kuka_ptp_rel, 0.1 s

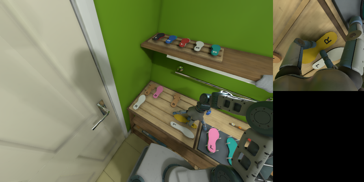R joints 53 -76 28 114 -4 45 -154, 458 18 794, -12 0 -99, -99 -1 12, 23, tips 0 -23 156, 115 0 145, 0 19 155, -115 0 146. Torso joints 528. Base. Camera 4 205 1496, 53 35 -77, 55 -83 0

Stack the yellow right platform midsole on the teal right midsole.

PTP_REL {A1 0.07, A2 -0.02, A3 -0.70, A4 0.10, A5 -0.04, A6 0.60, A7 0.01}
GRIP(7.0)
SET_thumb({thumb_x 0.0, thumb_y 1.7, thumb_z -1.0})
SET_index({index_x -0.9, index_y 0.0, index_z -0.3})
SET_middle({middle_x 0.0, middle_y -1.6, middle_z -1.6})
SET_ring({ring_x 1.8, ring_y 0.0, ring_z 0.5})
